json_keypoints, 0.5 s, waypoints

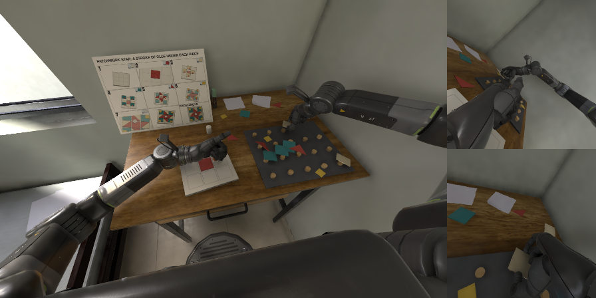R 493 -379 1015, -1 26 -97, 84 -52 -15, 27, tips 16 18 107, 16 77 108, 6 44 66, -10 41 59, -21 41 54. L 325 -85 1084, -70 -71 1, -71 70 -11, 0, tips 54 -100 78, 23 -47 56, 6 -37 54, -12 -35 51, -28 -39 63. Base. Head -10 52. Camera 65 -15 1473, 61 -11 -79, -17 -98 0
{"right": {"points": [494.4, -409.6, 1131.3, 473.4, -366.3, 1018.9, 513.1, -391.0, 1011.9], "thumb": [16.4, 18.0, 106.8], "index": [16.2, 76.9, 108.1], "middle": [6.5, 43.8, 66.3], "ring": [-9.5, 40.6, 59.0], "little": [-21.5, 40.8, 53.5]}, "left": {"points": [409.6, 0.2, 1082.4, 318.3, -78.3, 1082.9, 332.5, -92.3, 1085.2], "thumb": [54.3, -99.8, 77.7], "index": [22.8, -46.7, 56.4], "middle": [5.8, -37.3, 54.5], "ring": [-11.5, -35.4, 50.6], "little": [-27.7, -39.2, 62.9]}, "base": [0.0, 0.0, 0.000], "head": [-0.176, 0.908]}

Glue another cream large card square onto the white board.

{"right": {"points": [485.6, -372.3, 1146.3, 469.7, -337.2, 1031.5, 498.5, -351.3, 1027.7], "thumb": [16.3, 21.2, 105.8], "index": [17.0, 71.1, 106.7], "middle": [6.5, 43.8, 64.1], "ring": [-10.5, 41.6, 57.8], "little": [-21.1, 41.6, 52.1]}, "left": {"points": [409.1, 10.0, 1095.6, 318.5, -69.5, 1095.2, 332.9, -83.3, 1097.0], "thumb": [54.3, -99.8, 77.8], "index": [22.9, -48.6, 55.2], "middle": [5.5, -41.5, 54.5], "ring": [-11.8, -36.7, 48.4], "little": [-27.9, -39.8, 60.6]}, "base": [-0.1, 0.0, 0.000], "head": [-0.174, 0.905]}
